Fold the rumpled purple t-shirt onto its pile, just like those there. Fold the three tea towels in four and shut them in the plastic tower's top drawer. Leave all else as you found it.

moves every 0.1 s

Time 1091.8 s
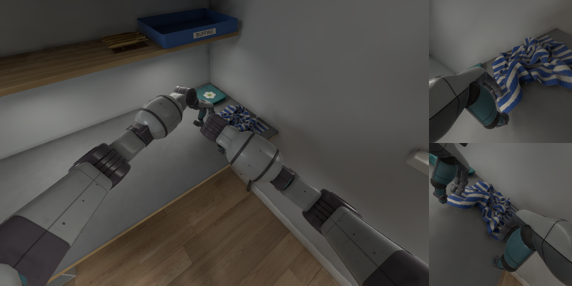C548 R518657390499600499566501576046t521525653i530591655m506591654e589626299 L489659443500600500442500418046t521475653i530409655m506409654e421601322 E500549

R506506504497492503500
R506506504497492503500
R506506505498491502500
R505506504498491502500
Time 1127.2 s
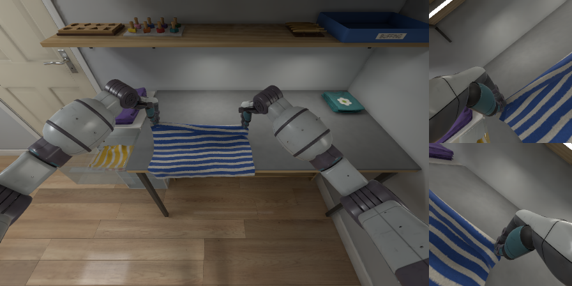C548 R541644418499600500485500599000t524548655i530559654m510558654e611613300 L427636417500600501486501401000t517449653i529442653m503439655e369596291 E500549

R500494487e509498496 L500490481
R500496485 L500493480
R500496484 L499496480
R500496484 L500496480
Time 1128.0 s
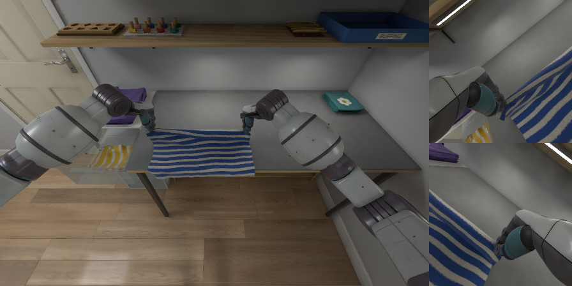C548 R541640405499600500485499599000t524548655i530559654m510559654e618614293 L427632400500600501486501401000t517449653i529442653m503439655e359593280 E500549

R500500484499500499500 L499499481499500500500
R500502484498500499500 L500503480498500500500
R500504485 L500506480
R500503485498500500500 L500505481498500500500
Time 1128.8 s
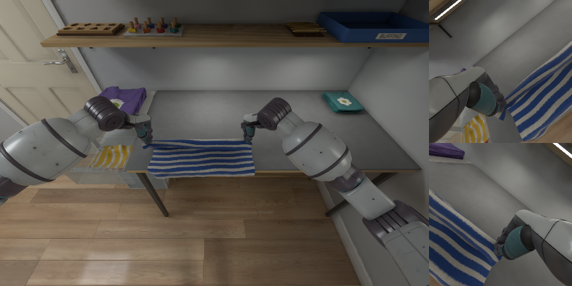C548 R541642391501600496485504599000t523548655i530559654m510559654e622616287 L427635383500600496486496401000t517449653i529442653m503439655e352591269 E500549

R500506485498500500500 L500508484498500501500
R501508486498500500500 L500512486498500501500
R500508487498500500500 L500512487498500500500
R500508487498500499500 L499512487498500500500
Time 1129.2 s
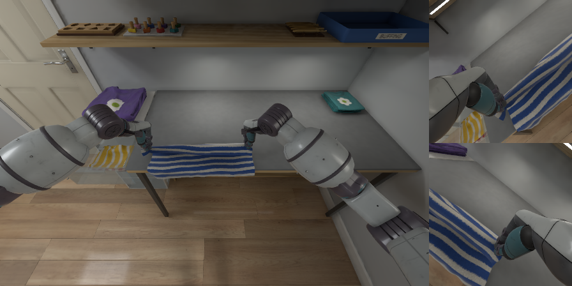C548 R542646385501600493485507599000t523548655i530559654m510559654e624617283 L427640377499600494486494401000t517449653i529442653m503439655e351591265 E500549

R500508486498500499500 L499513487498500500500
R500508487498500500500 L500512488498500500500
R500508487498500500500 L500513488498500501500
R500508487498500500500e505499494 L500512488498500501500
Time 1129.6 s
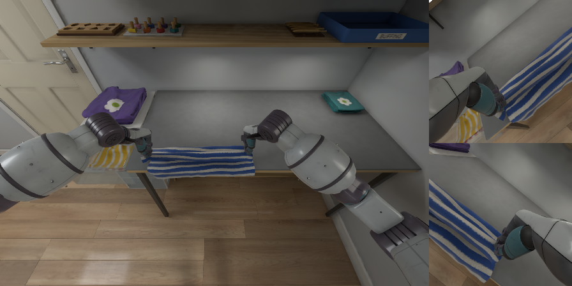C548 R542649379501600491485509598000t523548655i530559654m510559654e626618280 L427646371498600491486491401000t517449653i529442653m503439655e350591262 E500549

R500505492 L500507493
hold
hold
hold
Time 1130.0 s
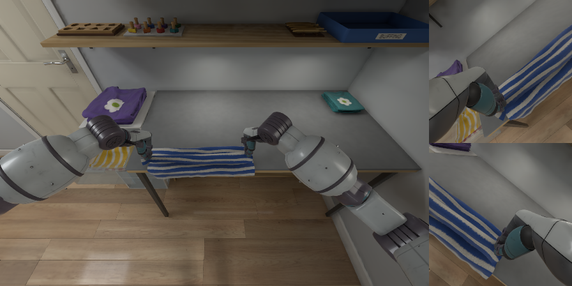C548 R542650378501600490485510598000t523548655i530559654m510559654e627618279 L427647370498600491486490402000t517449653i529442653m503439655e349591261 E500549

L500500500
hold
L500499499
R500499499 L500499499
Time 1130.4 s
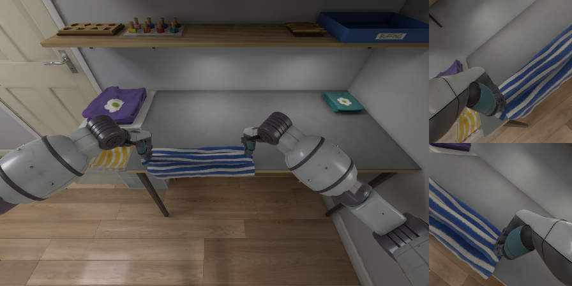C548 R542650378501600490485510598000t523548655i530559654m510559654e627618279 L427647370498600491486490402000t517449653i529442653m503439655e349591261 E500549

hold
hold
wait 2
R500501498499500499500 L500502497499500500500
R500501495498500499500 L500504494498500500500
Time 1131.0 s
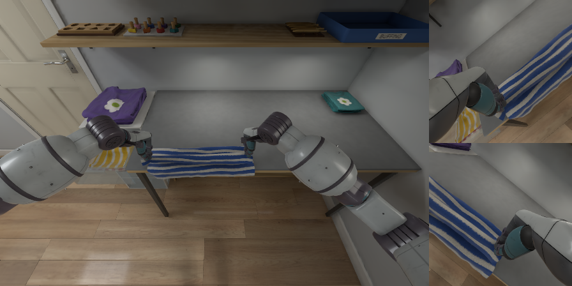C548 R542650377502599489485511598000t523548655i530559654m510559654e627618279 L427647369498599490486489402000t517449653i529442653m503439655e349591261 E500549

R500501493497500500500 L500505493497500500500
R500501493497500500500 L500505493497500500500
R500502493497500499500 L500505494497500501500
R500502493497500499500 L500505494497500501500
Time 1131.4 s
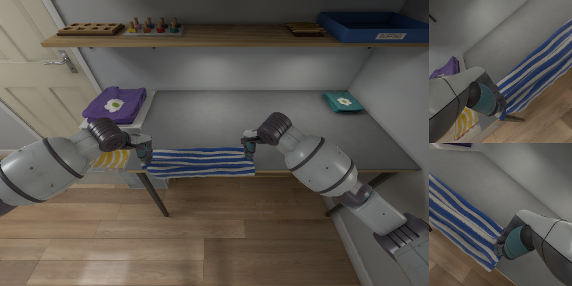C548 R542651374503599485485515598000t523548655i530559654m510559654e627618279 L427649366498599485486485402000t517449653i529442653m503439655e349591260 E500549

R500503496 L500505496
R500505499 L500506497
R500507500 L500506498
R500506501 L500506499e498498499
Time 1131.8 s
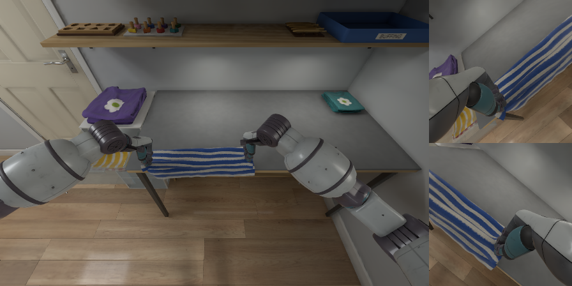C548 R542653373503599484485516598000t523548655i530559654m510559654e627618278 L427652365498599484486484402000t517449653i529442653m503439655e349592260 E500549

R500506501 L500506499
R500506500 L499506499
R500506500 L500506498
R500506500 L500505498
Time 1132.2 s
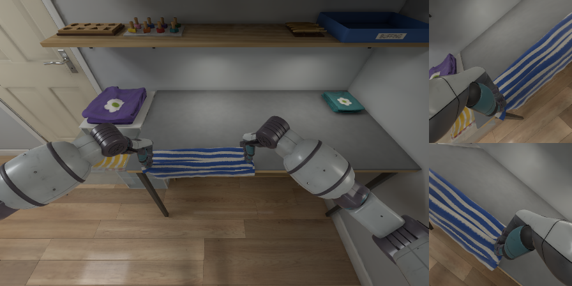C548 R541655373503599484485516598000t523548655i530559654m510559654e626619278 L427654364498599484486484402000t517449653i529442653m503439655e349592259 E500549

hold
hold
hold
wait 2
R501503500501500500500 L500503500501500500500
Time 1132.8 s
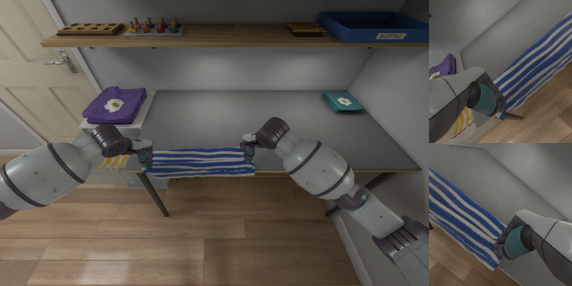C548 R541656373503599484485516598000t523548655i530559654m510559654e626619277 L427655364498599485486484402000t517449653i529442653m503439655e349592259 E500549

R501505501502500500500 L500505499
R500506501 L500506499502500499500
R500505501502500501500 L500505499
R500506500 L499505499502500500500
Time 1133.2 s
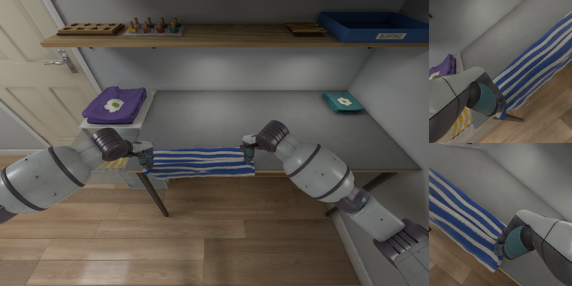C548 R542658374502599487485513598000t523548655i530559654m510559654e626620276 L427657364498599487485487402000t517449653i529442653m503439655e349592258 E500549

R500506501502500500500 L499505499502500500500
R500506502502500500500 L500505499502500500500
R500505502502500500500 L500505500502500500500
R500505502502500500500 L500505500502500500500
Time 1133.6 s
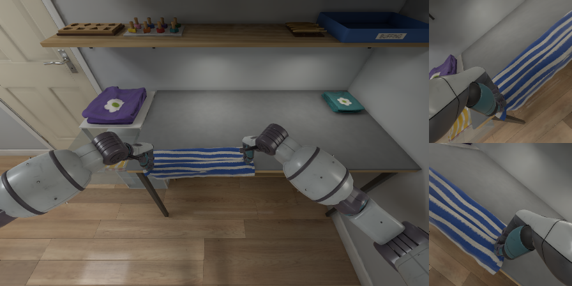C548 R542661374502599489485511598000t523548655i530559654m510558654e626621274 L427659364498599490485490402000t517449653i529442653m503439655e349593256 E500549

R500505502502500500500 L500505500
R500505502502500500500 L500505500502500499500
R500504503502500501500 L499504500
R500504502502500501500 L499503499502500500500
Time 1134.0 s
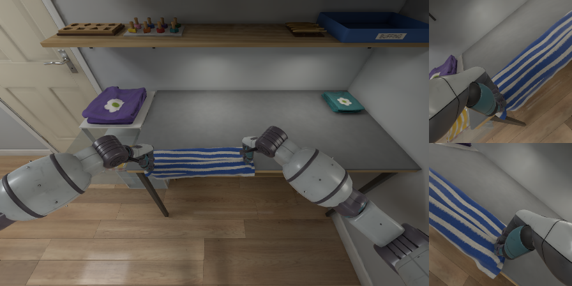C548 R541662376501600492485508599000t523548655i530559654m510559654e626622273 L427661364499600492485492401000t517449653i529442653m503439655e348593255 E500549

R501503502 L500502500
R501503502501500500500 L500502500501499500500
R500504503502500500500 L500501501501499500500
R500503503 L500501501502500500500
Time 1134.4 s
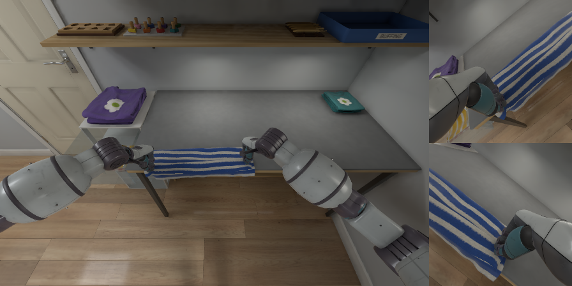C549 R541663377501600494485506599000t523548655i530559654m510559654e626622272 L427662364499600494486494401000t517449653i529442653m503439655e348594254 E500549

R500501502
R500500501501500500500
hold
L500501500
hold
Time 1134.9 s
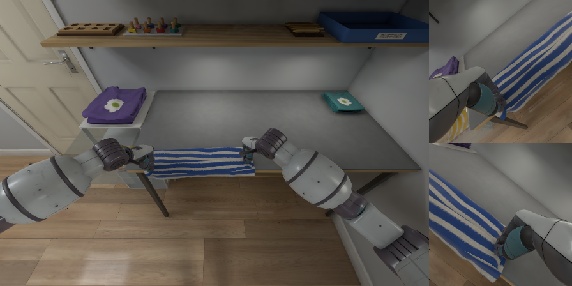C548 R541664377501600495485505599000t523548655i530559654m510559654e626622272 L427662364499600495485495401000t517449653i529442653m503439655e348594254 E500549

hold
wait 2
R500500498 L500500499
R500499496 L500499498
R500499494 L499499498
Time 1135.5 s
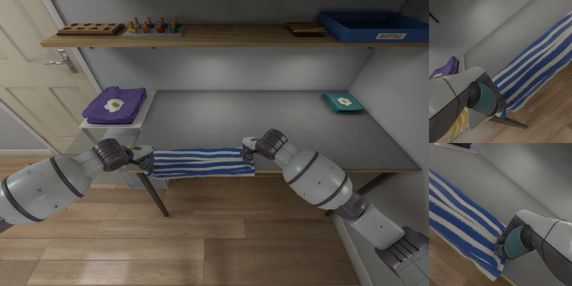C549 R541663376501600495485505599000t523548655i530559654m510559654e626622272 L427662363499600495485495401000t517449653i529442653m503439655e348594253 E500549

R500499494 L499499498
R500499495 L500499498
R501499495 L500499498
R501500495 L500500498501500500500
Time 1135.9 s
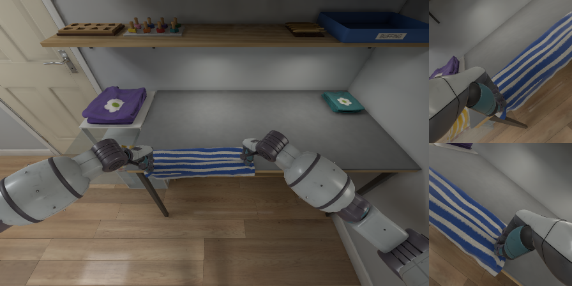C548 R542663374501600495485505599000t523548655i530559654m510559654e628622270 L427661363499600495485495401000t517449653i529442653m503439655e348593253 E500549

R500500494501500500500 L500500497
R500500494 L500500497501500499500
R500501494501500500500 L500500498501500499500
R500501495501500500500 L500501498502500500500
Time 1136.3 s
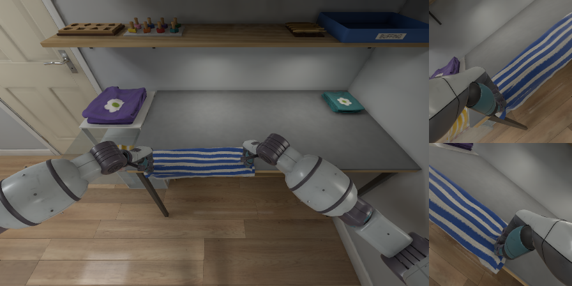C548 R542663371501600497485503599000t523548655i530559654m510559654e629622268 L427661362500600497485497401000t517449653i529442653m503439655e347593251 E500549

R500501495502500500500 L500501498
L500501498
R500501498500500500500
hold
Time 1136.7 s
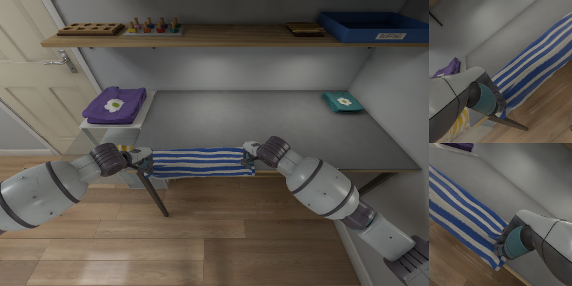C548 R541663370500600498485502599000t523548655i530559654m510559654e629623266 L427662361500600498485498401000t517449653i529442653m503439655e347592250 E500549

hold
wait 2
L500500499
R501500499t502535484i498483491m497493495 L499500498t508468485i499516492m504507494
R501500498t499510494i500502499m497508499 L499500497t505493496i500497500m502494498
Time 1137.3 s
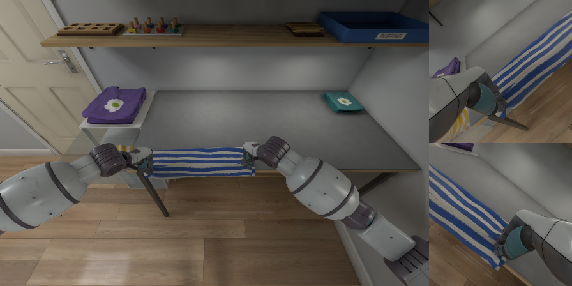C549 R542663370500600498485502599000t521550654i531561654m508558652e629623266 L427662361500600498485498401000t518448653i530440654m505436655e346592250 E500549

R500500498501500500500t499488499i500520501m497522501 L500500497501500500500t504515500i500479501m501484500
R500500498502500500500t501479501i499522501 L501500497502500499500t503520501i501476501m501481500
R500500497t500481502i500518501m499517502 Lt503521501i500480501m501483501
R500500497t500490500i499510500m500509500 L500500498t500511500i500490500
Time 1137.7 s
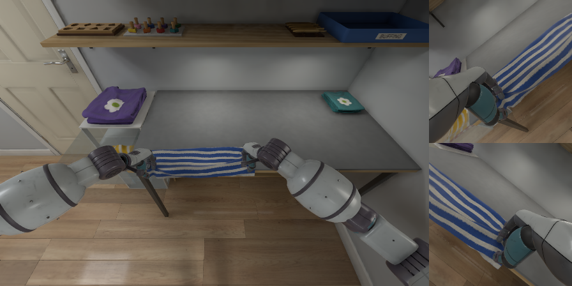C548 R542663369500600500485500599030t521532654i530583655m506582655e630623265 L427662360500600500485500401031t522467653i530417655m506416654e346592249 E500549

R500500498m500505500 L500500498t500504500m500497500
R500499499 L500500498
R500498499 L500499498
R500497499 L500498499
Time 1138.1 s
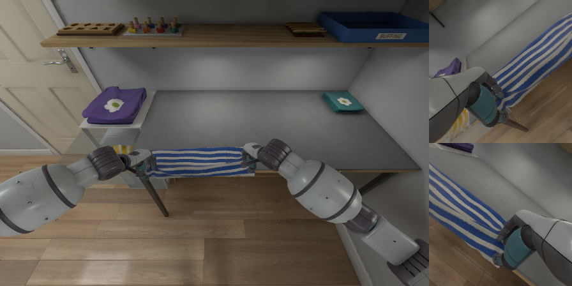C548 R542663368500600500485500599034t522531653i529585655m506585655e630623264 L427661359500600500485500401035t522470653i530415655m506415654e345591248 E500549

R500496499 L500496499
R500493500501500501500e504496501 L500493499501500500500
R500489500503500501500 L499489499503500500500
R500484498504500501500 L499484499504500500500
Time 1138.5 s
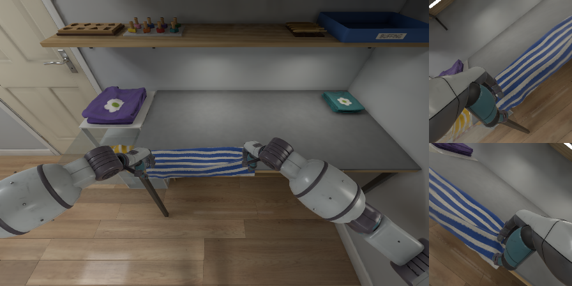C549 R542659368499600502485497599034t522531653i529585655m506585655e632621264 L427658358500600503485503401035t522470653i530414655m506415654e344590247 E500549

R500479496505500501500 L500479499505500499500
R500476495506500501500 L500474501506500499500
R500477495507500501500 L500472502507500499500
R500486497 L500482501
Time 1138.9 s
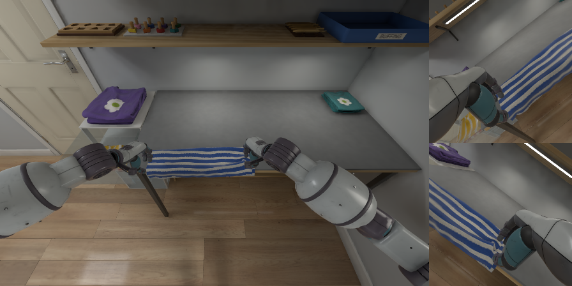C548 R542650367498599512485488598034t522531653i529585655m506585655e634620262 L427647359502599512485512402035t522470653i530414655m506415654e342585245 E500549

R500495499 L500494500
hold
hold
hold
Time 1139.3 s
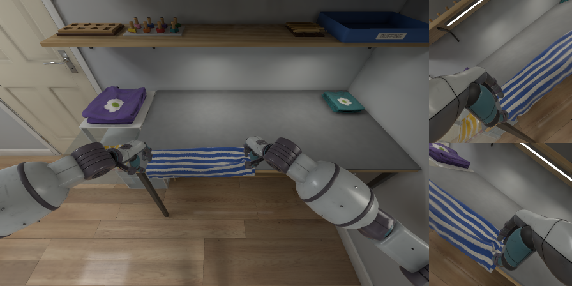C549 R542649367498599512485488598034t522531653i529585655m506585655e635620261 L427646359502599512485512402035t522470653i530414655m506415654e341584244 E500549

hold
R502500493507500501500 L514495505500505500500
R503500486513501502500t500496500i500504500m500504500 L527490511500509500500t500504500i500496500m500496500e509510520
R504501482516501502500t500493500i500507500m500508500 L533488513500512500500t500507500i500493500m500493500
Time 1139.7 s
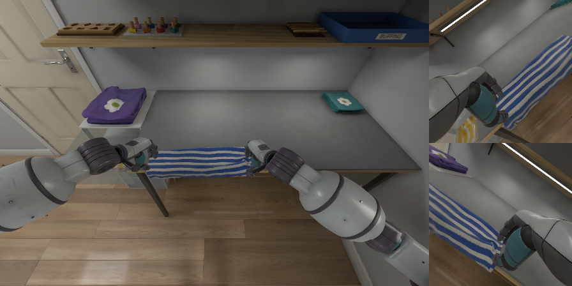C549 R542649364496597523486476596039t522529653i529588655m506588655e637621255 L434644362503599512477512403039t521471653i530412655m506413654e343586248 E500549

R504499483517501502500t500490500i500510500m500510500e509503459 L533487513499512500500t500507500i500493500m500493500
R504500483517501502500t500489500i500511500m500511500e507504458 L533489513499512500500
R503500483517501502500t500489500i500511500m500510500e503506456 L532488514499512500500
R502502483516501503500t500492500m500507500 L532489513499512500500
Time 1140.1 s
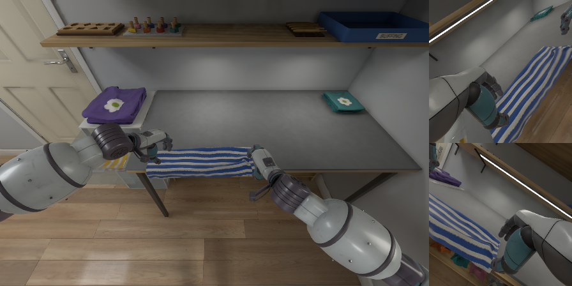C549 R544648357494589546488454588065t521516653i530601655m506601655e640622237 L448639368504599509460510409050t521477653i530407655m506407654e349591260 E500549

R502503484517501503500 L533490513500512500500
R502506484516501502500 L536494511499513500500
R501509485516501501500 L537496511499514500500
R500511486516501501500e471518447 L539497510499515501500
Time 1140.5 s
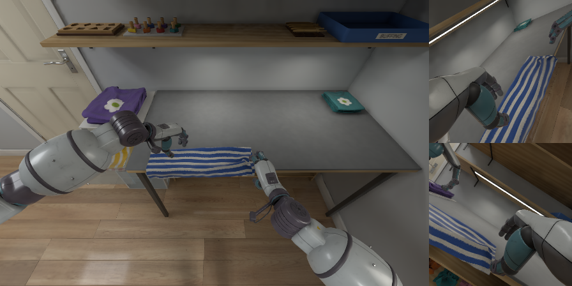C548 R544650352492576565491435575070t521513653i530603655m506603655e634627217 L463636373505600507443509419050t521477653i530407655m506407654e357596272 E500549

R500513486516502502500e463520445 L539499510499514501500
R500512487515502502500e455521445 L539500509498514501500
R500513487514501501500e448520446 L537501508498514501500
R500513488513501501500e455514457 L534499508499513501500
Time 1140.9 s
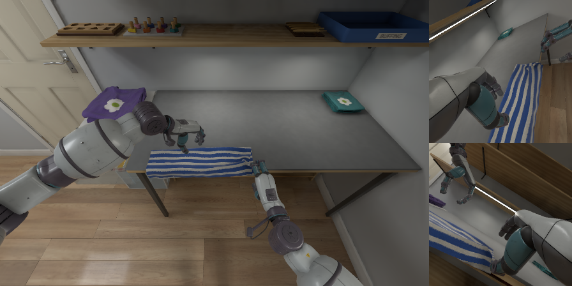C548 R545654347492561579494420560070t521513653i530603655m506603655e618635195 L479636377504600504427506432050t521477653i530407655m506407654e368599286 E500549

R500514489512501501500e475506475 L532500508499512500500
R500513490512501501500e498499493 L532500508499511500500
R500514491513501501500 L535502508499513501500
R500514492514501502500 L537503508499514501500
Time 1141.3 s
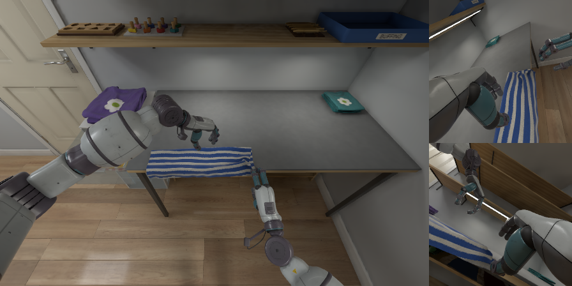C548 R545659343493545589496411545070t521513653i530603655m506603655e614636190 L494637380503600502415504447050t521477653i530407655m506407654e379601297 E500549

R499514494512501502500 L536506507499514501500
R498514497510501501500 L533508505500513500500
R497515499510501500500 L532509504500513500500
R498516500509500500500 L531511503500513500500
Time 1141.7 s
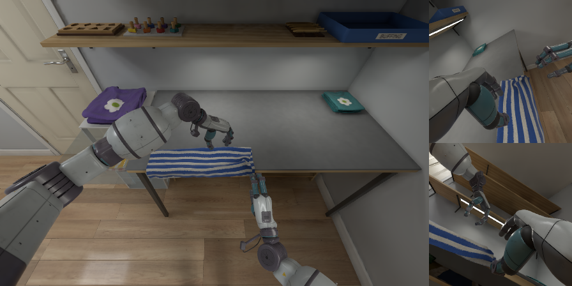C548 R544664342493530595498405530070t521513653i530603655m506603655e616637197 L508640382502600501406502465050t521477653i530407655m506407654e391602307 E500549

R498515502509500501500 L532511504500513501500
R498515502509501501500 L532512503500513501500
R498515501509501500500 L532512503500514500500e530499517
R498514501509501500500 L531511503500514500500
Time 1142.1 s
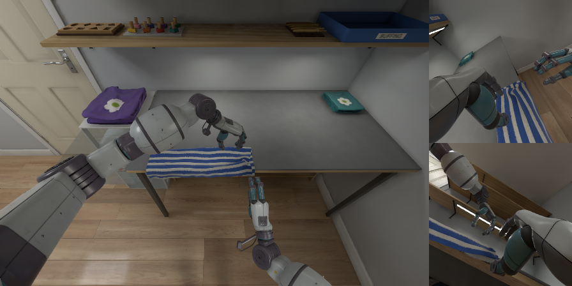C548 R543670342494516599499401516070t521513653i530603655m506603655e613640204 L521645384501600500401501485050t521477653i530407655m506407654e404603314 E500549

R498515502509501500500 L531510504500513500500
R497513502508501501500 L528510503500511501500
R499508501 L516506502500506501500
R499502500501500500500 L505501501500502500500
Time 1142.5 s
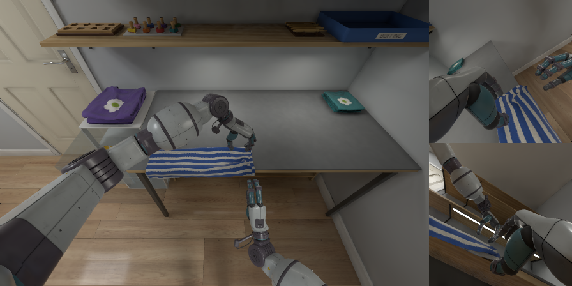C549 R542674342495507600500400507070t521513653i530603655m506603655e608644209 L530649385500600500400500498050t521477653i530407655m506407654e416602319 E500549

L499500499
hold
hold
hold
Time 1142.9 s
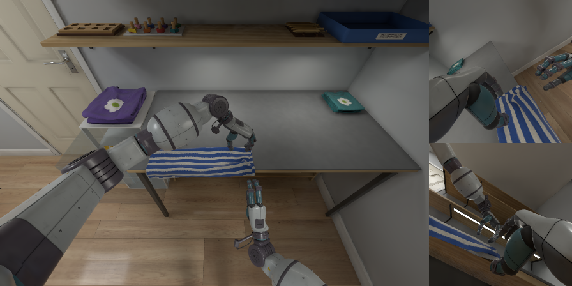C548 R542674343495507600500400507070t521513653i530603655m506603655e609644209 L531649385500600500400500498050t521477653i530407655m506407654e416603319 E500549

R501501501
L500500501
hold
hold
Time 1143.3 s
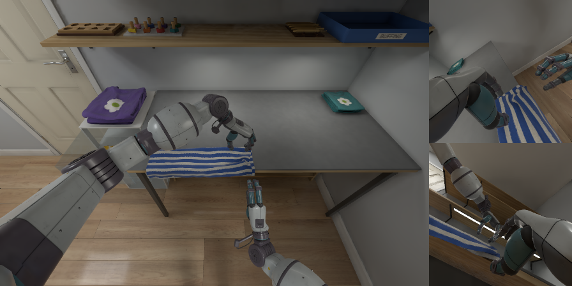C548 R542674343495507600500400507070t521513653i530603655m506603655e609644209 L531649385500600500400500498050t521477653i530407655m506407654e416603319 E500549

R501499507e497502502 L501507499
R502499514 L502513498500501500500
R502499518 L503516498500502500500
R502498519 L503515500
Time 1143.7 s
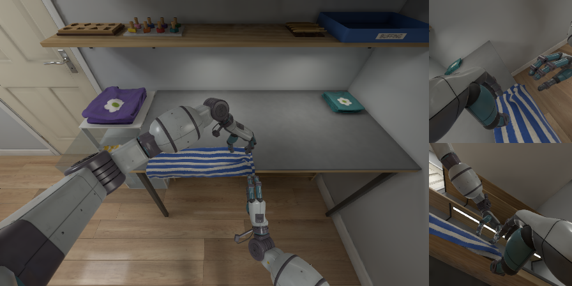C548 R543673349495507600500400507070t521513653i530603655m506603655e608644212 L532654384500600500400500499050t521477653i530407655m506407654e417604319 E500549

R502499518 L503516499500501500500
R501499517 L502515498500501500500
R501499515 L501509498
R501499514
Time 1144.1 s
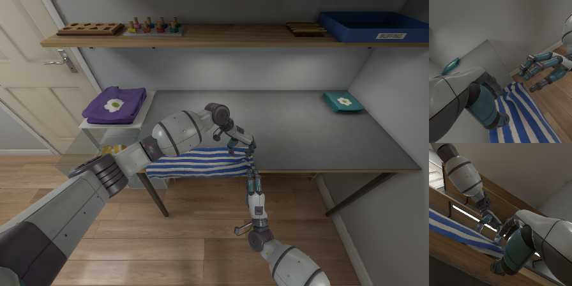C548 R543673356495507600500400507070t521513653i530603655m506603655e607645217 L532659384500600500400500500050t521477653i530407655m506407654e419606317 E500549

R501499513
R500499513e495502507
R500499513e494503507
R500499512
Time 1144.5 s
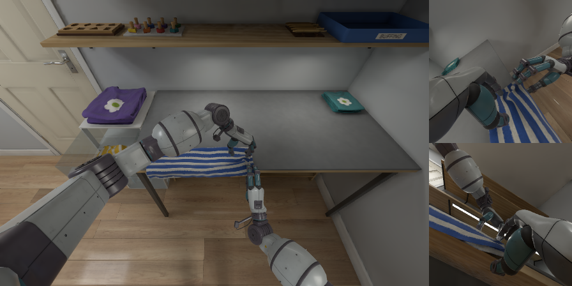C548 R543673361495507600500400507070t521513653i530603655m506603655e605646221 L532659384500600500400500500050t521477653i530407655m506407654e419606318 E500549

R500500507
hold
R500500500
L500500500
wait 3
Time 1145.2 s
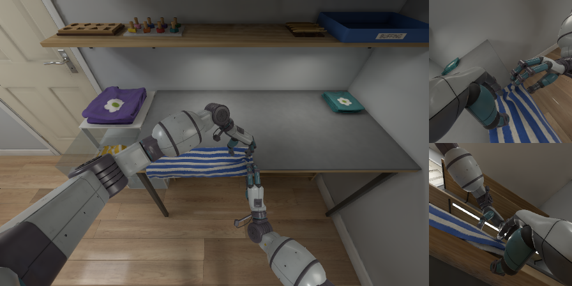C548 R543673363495507600500400507070t521513653i530603655m506603655e605647222 L532659384500600500400500500050t521477653i530407655m506407654e419606317 E500549

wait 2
R499499500t500506500i500497500m500496500
R499498500t500507500i500495500m500495500
R500498500t500507500m500495500
R501498500t500504500i500495500m500495500
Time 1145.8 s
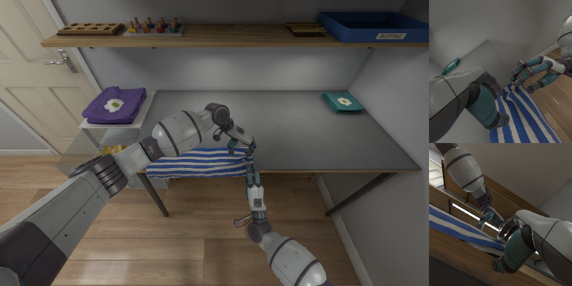C548 R543672363495507600500400507058t521520653i529599655m506598655e605647222 L532659384500600500400500500050t521477653i530407655m506407654e419606317 E500549

R500498500t500503500i500495500m500495500
R500498500t500503500i500495500m500495500
R500498500t500503500i500494500m500495500
R500498500t500503500i500494500m500495500
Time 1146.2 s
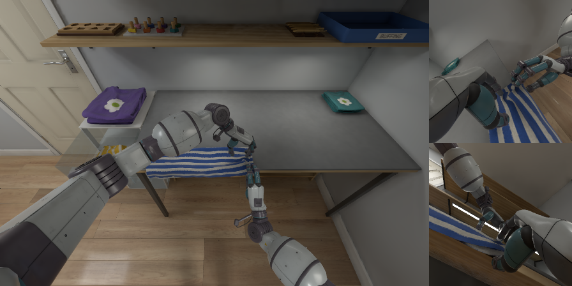C548 R543671363495507600500400507048t522523653i529592655m506591655e605646222 L532659384500600500400500500050t521477653i530407655m506407654e419606317 E500549

R500498500t500504500i500494500m500495500
R500498500t500504500i500494500m500495500
R500498500t500504500i500494500m500495500
R500498500t500504500i500494500m500495500
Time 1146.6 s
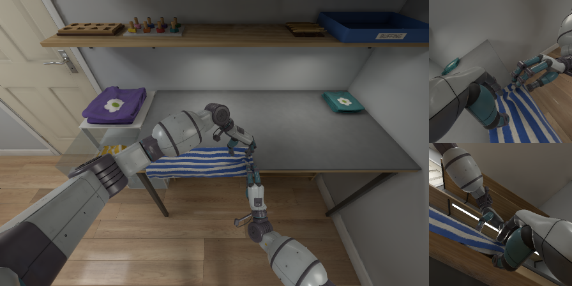C548 R543670363495507600500400507037t522527653i529584655m506585655e605646222 L532659384500600500400500500050t521477653i530407655m506407654e419606317 E500549

R500498500t500504500i500494500m500495500
R500498500t499500500i500494500m500495500
R500497500i500494500m500495500
Rt500501500i500494500m500495500
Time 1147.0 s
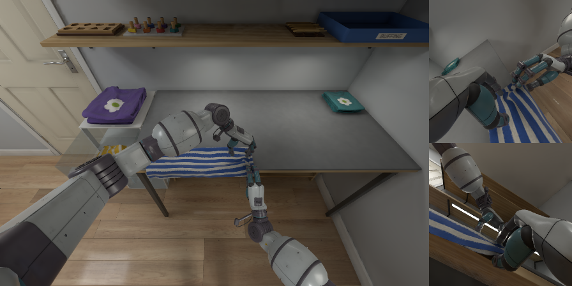C549 R543669363495507600500400507032t521525654i529577655m506579655e606646222 L532659384500600500400500500050t521477653i530407655m506407654e419606317 E500549

R500498500i500494500m500495500
R500498500i500494500m500495500
R500497501i500493500m500495500
Ri500493499m500494499
